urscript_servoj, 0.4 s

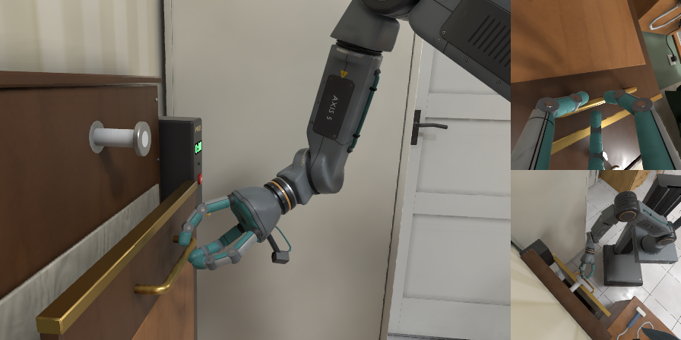R joints 87 48 115 76 72 134, 304 -487 924, 88 -18 -43, 44 62 65, 28, tips 0 -21 147, 19 11 147, -19 11 147. Torso joints 525. Camera 586 -7 1183, -62 -75 -23, -77 63 3
servoj([1.5203, 0.8420, 2.0118, 1.3245, 1.2617, 2.3413])
rq_move(205)
set_thumb([0.000, -0.021, 0.147])
set_index([0.019, 0.011, 0.147])
set_middle([-0.019, 0.011, 0.147])
set_torso([0.525])

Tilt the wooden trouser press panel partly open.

servoj([1.4944, 0.8601, 1.9960, 1.3550, 1.2542, 2.3395])
rq_move(255)
set_thumb([0.000, -0.006, 0.140])
set_index([0.001, 0.001, 0.137])
set_middle([0.000, 0.000, 0.136])
